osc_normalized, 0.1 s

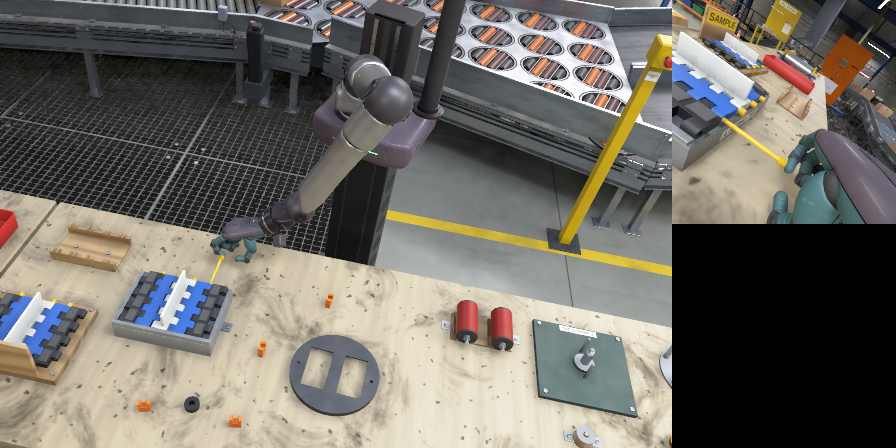R 517 -118 28, 21 -19 -96, 37 -89 26, 12, tips 17 28 107, 17 66 108, 6 44 74, -10 41 65, -22 39 59. Base. Camera 1389 470 1163, -68 -25 -68, -44 89 11

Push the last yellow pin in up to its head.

[0.086, 0.026, 0.006, 0.000, 0.000, 0.000, 0.74, 0.000, 0.000, 0.000, 0.000, 0.000, 0.000, 0.000, 0.000, 0.000, 0.000, 0.000, 0.000, 0.000, 0.000, 0.000, 0.000, 0.000, 0.000]
